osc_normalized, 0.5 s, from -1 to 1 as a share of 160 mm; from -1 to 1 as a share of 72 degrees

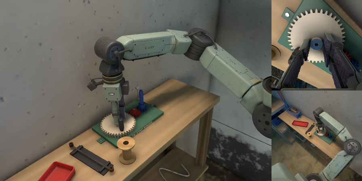R 637 294 56, 0 0 -100, 62 -78 0, 27. Camera 121 677 552, 62 -58 -53, -71 -71 -6

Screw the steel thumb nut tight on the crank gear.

[-0.001, 0.003, 0.000, 0.000, 0.000, 0.754, 0.56]
